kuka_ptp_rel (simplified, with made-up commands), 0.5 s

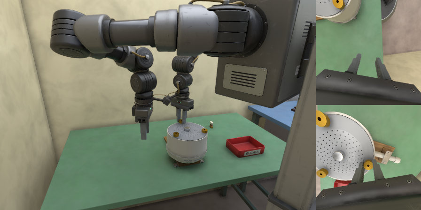R joints 91 -9 -122 95 -58 -2 -82, 416 24 179, 0 0 -100, 99 11 0, 24. L joints 92 47 -118 136 -70 -18 -140, 347 298 228, 0 0 -100, -69 72 0, 42. Torso joints 916. Base. Camera -210 676 596, 73 -58 -35, -62 -78 0

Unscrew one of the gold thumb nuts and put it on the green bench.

R: PTP_REL {A1 1.44, A2 -1.05, A3 -2.41, A4 0.37, A5 2.76, A6 0.80, A7 -58.34}
R: GRIP(0.0)
L: PTP_REL {A1 -0.17, A2 0.07, A3 -0.03, A4 -0.12, A5 0.09, A6 -0.16, A7 -0.20}
SET_torso({t1 1.0})
